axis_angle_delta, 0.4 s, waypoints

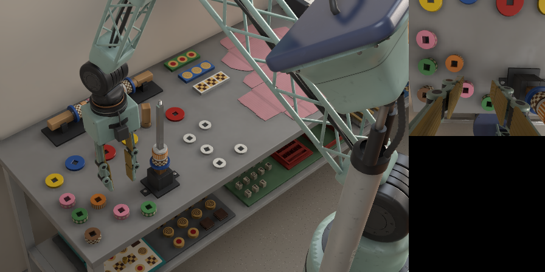R 642 232 99, -10 0 -99, -11 -99 1, 54. Base. Camera -367 886 1463, 51 -48 -71, -65 -76 4

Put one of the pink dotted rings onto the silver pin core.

position: -4.1 2.8 -4.1; rotation: 0.03 -1.00 -0.01 6.0
base: 0.0 0.0 0.0
